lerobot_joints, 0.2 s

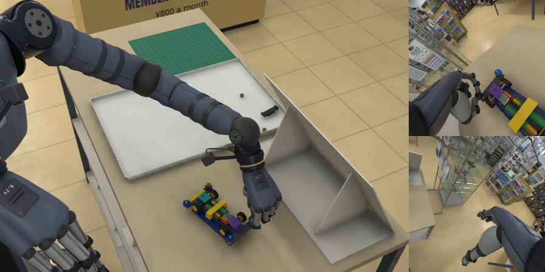R joints 112 52 -75 118 84 -97 65, 472 -189 468, 0 0 -100, 100 0 0, 96, tips 15 -12 123, 21 106 124, 4 106 125, -13 107 122, -28 104 102. L joints 34 38 -34 77 65 -58 -29, 604 265 44, 0 0 -100, -76 65 -1, 0, tips 11 -37 106, 25 -57 109, 7 -43 71, -9 -40 63, -21 -40 56. Torso joints 735. Base. Camera 789 -417 1010, -30 65 -70, 91 42 0
{"right_j1.pos": 112.3, "right_j2.pos": 52.0, "right_j3.pos": -74.9, "right_j4.pos": 118.1, "right_j5.pos": 83.6, "right_j6.pos": -97.3, "right_j7.pos": 64.6, "right_grip.pos": 100, "right_thumb_x.pos": 14.9, "right_thumb_y.pos": -12.1, "right_thumb_z.pos": 123.1, "right_index_x.pos": 21.1, "right_index_y.pos": 105.7, "right_index_z.pos": 124.2, "right_middle_x.pos": 3.9, "right_middle_y.pos": 106.3, "right_middle_z.pos": 125.3, "right_ring_x.pos": -12.5, "right_ring_y.pos": 106.7, "right_ring_z.pos": 121.6, "right_little_x.pos": -28.1, "right_little_y.pos": 104.4, "right_little_z.pos": 102.2, "left_j1.pos": 34.0, "left_j2.pos": 38.2, "left_j3.pos": -34.0, "left_j4.pos": 76.9, "left_j5.pos": 64.6, "left_j6.pos": -57.8, "left_j7.pos": -28.6, "left_grip.pos": 0, "left_thumb_x.pos": 10.9, "left_thumb_y.pos": -37.1, "left_thumb_z.pos": 105.9, "left_index_x.pos": 25.1, "left_index_y.pos": -56.5, "left_index_z.pos": 109.0, "left_middle_x.pos": 6.7, "left_middle_y.pos": -43.0, "left_middle_z.pos": 70.7, "left_ring_x.pos": -9.4, "left_ring_y.pos": -40.3, "left_ring_z.pos": 62.9, "left_little_x.pos": -20.8, "left_little_y.pos": -40.3, "left_little_z.pos": 56.2, "t1.pos": 735.2, "forward.pos": 0.0, "left.pos": 0.0, "turn_left.pos": 0.0}

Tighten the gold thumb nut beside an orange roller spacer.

{"right_j1.pos": 112.3, "right_j2.pos": 52.0, "right_j3.pos": -74.8, "right_j4.pos": 118.2, "right_j5.pos": 83.7, "right_j6.pos": -97.3, "right_j7.pos": 64.6, "right_grip.pos": 100, "right_thumb_x.pos": 14.9, "right_thumb_y.pos": -12.0, "right_thumb_z.pos": 123.1, "right_index_x.pos": 21.1, "right_index_y.pos": 105.6, "right_index_z.pos": 124.3, "right_middle_x.pos": 3.9, "right_middle_y.pos": 106.3, "right_middle_z.pos": 125.3, "right_ring_x.pos": -12.6, "right_ring_y.pos": 106.7, "right_ring_z.pos": 121.6, "right_little_x.pos": -28.1, "right_little_y.pos": 104.4, "right_little_z.pos": 102.2, "left_j1.pos": 34.0, "left_j2.pos": 38.3, "left_j3.pos": -34.0, "left_j4.pos": 76.9, "left_j5.pos": 64.7, "left_j6.pos": -57.8, "left_j7.pos": -28.8, "left_grip.pos": 1, "left_thumb_x.pos": 7.0, "left_thumb_y.pos": -34.5, "left_thumb_z.pos": 105.4, "left_index_x.pos": 28.2, "left_index_y.pos": -58.6, "left_index_z.pos": 107.9, "left_middle_x.pos": 6.7, "left_middle_y.pos": -43.0, "left_middle_z.pos": 69.9, "left_ring_x.pos": -9.4, "left_ring_y.pos": -40.3, "left_ring_z.pos": 62.9, "left_little_x.pos": -20.6, "left_little_y.pos": -40.3, "left_little_z.pos": 56.3, "t1.pos": 735.2, "forward.pos": 0.1, "left.pos": 0.2, "turn_left.pos": 0.0}
